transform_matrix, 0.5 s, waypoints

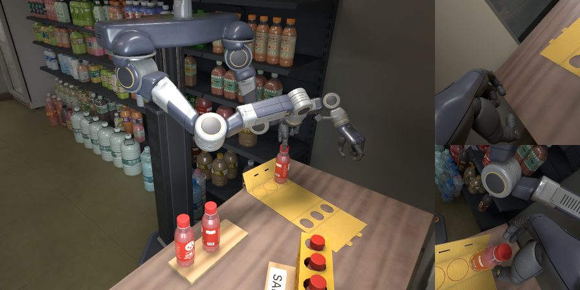R 335 231 184, 0 0 -100, -71 70 0, 50, tips 15 14 124, 23 78 125, 6 79 125, -10 41 61, -22 40 55. L 503 435 111, 17 -3 -99, -97 16 -17, 22, tips 16 -21 107, 17 -73 107, 6 -43 74, -10 -40 66, -22 -39 60. Base. Camera 971 -605 735, -68 55 -48, 63 78 1
right matrix: -0.700 -0.714 -0.005 0.335 -0.714 0.700 -0.004 0.231 0.006 0.001 -1.000 0.184; gripper: 0.050; thumb: 0.015 0.014 0.124; index: 0.023 0.078 0.125; middle: 0.006 0.079 0.125; ring: -0.010 0.041 0.061; little: -0.022 0.040 0.055
left matrix: -0.164 -0.972 0.168 0.503 -0.987 0.161 -0.028 0.435 0.001 -0.170 -0.985 0.111; gripper: 0.022; thumb: 0.016 -0.021 0.107; index: 0.017 -0.073 0.107; middle: 0.006 -0.043 0.074; ring: -0.010 -0.040 0.066; little: -0.022 -0.039 0.060
base: 0.000 0.000 0.000

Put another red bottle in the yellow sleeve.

right matrix: -0.891 -0.454 -0.001 0.384 -0.454 0.891 0.000 0.035 0.001 0.000 -1.000 0.213; gripper: 0.051; thumb: 0.015 0.014 0.125; index: 0.023 0.079 0.125; middle: 0.007 0.080 0.125; ring: -0.010 0.040 0.066; little: -0.021 0.040 0.059
left matrix: -0.164 -0.972 0.168 0.503 -0.987 0.161 -0.027 0.434 -0.001 -0.170 -0.985 0.112; index: 0.016 -0.073 0.107; ring: -0.010 -0.041 0.066; little: -0.021 -0.039 0.060
